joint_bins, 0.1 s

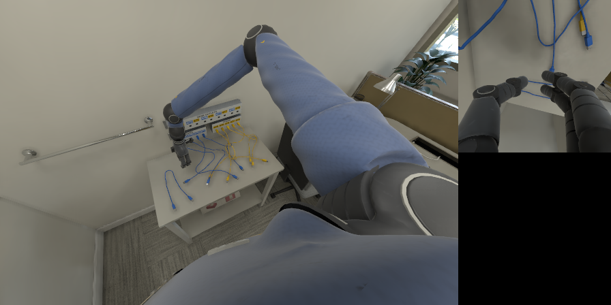R joints 95 21 -126 98 -49 0 -26, 748 -31 150, 4 12 -99, -98 -20 -6, 24, tips 0 -24 177, 15 23 178, -15 23 178. Torso joints 893. Base. Head -27 51. Camera 127 -40 923, 56 -28 -78, -45 -89 0

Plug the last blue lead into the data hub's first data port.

124 127 131 130 122 126 100 40 128 128 128 128 128 128 128 128 128 131 128 128 128 128 128
